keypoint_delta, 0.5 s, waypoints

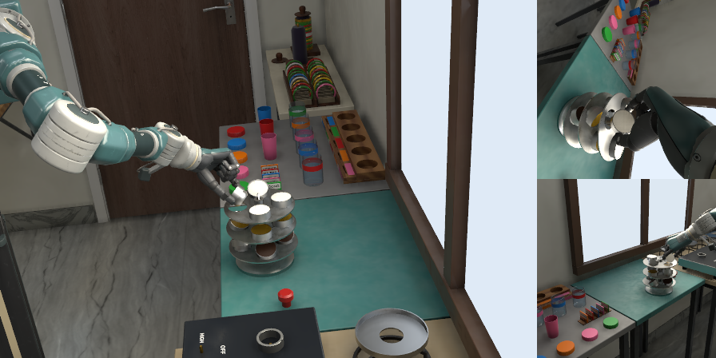R -144 754 1421, 59 79 -16, 24 1 97, 29, tips 15 16 124, 15 74 125, 6 46 63, -10 43 56, -22 42 51. Base. Camera 1745, -4 46 89, 100 9 0

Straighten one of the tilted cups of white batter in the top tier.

R532478490443535534435533505t500511498i501489498m500500500r500500500l501499501 B500500500
